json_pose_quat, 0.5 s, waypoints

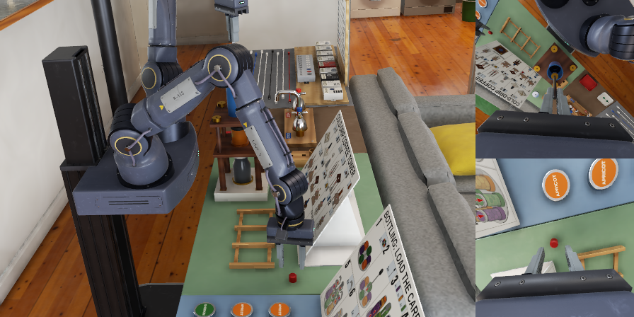R 466 -378 56, 0 0 -100, -99 14 0, 41. L 315 94 508, 0 0 -100, -60 80 0, 7. Base. Camera 474 -1479 933, -10 88 -46, 99 7 -7
{"right": {"position": [0.466, -0.378, 0.056], "rotation": [0.002, -0.655, 0.756, 0.001], "gripper": 0.041}, "left": {"position": [0.315, 0.094, 0.508], "rotation": [0.001, -0.318, 0.948, 0.000], "gripper": 0.007}, "base": [0.000, 0.000, 0.000]}

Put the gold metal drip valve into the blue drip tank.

{"right": {"position": [0.467, -0.378, 0.056]}, "left": {"position": [0.312, 0.092, 0.444], "rotation": [-0.001, -0.318, 0.948, -0.001], "gripper": 0.000}}
